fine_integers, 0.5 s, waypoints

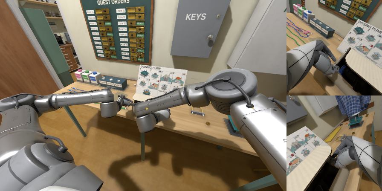R 615 154 905, 81 39 -45, 43 -90 0, 0, tips 17 41 134, 19 56 136, 7 48 68, -11 46 60. L 567 358 907, 68 -45 -58, -51 -86 6, 10, tips 15 -31 134, 17 -67 134, 7 -47 71, -11 -45 63. Base. Head 27 36. Camera 133 43 1363, 72 37 -59, 46 -89 0
61454,15367,90488,-24310,-5523,-14970,0,1707,4150,13390,1864,5588,13573,696,4843,6785,-1103,4625,5994,56656,35782,90673,24720,-6373,12534,972,1540,-3119,13387,1671,-6679,13442,725,-4743,7110,-1075,-4504,6324,0,0,0,4784,6300

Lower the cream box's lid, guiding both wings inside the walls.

61388,15428,90435,-24318,-5562,-14919,0,1998,6464,12423,2182,3408,12572,695,4795,6827,-1101,4612,6023,55407,41224,92145,23773,-8637,8930,3798,1185,-1178,13396,1599,-8810,13514,626,-4704,7945,-1075,-4304,7024,1,3,2,4766,6300
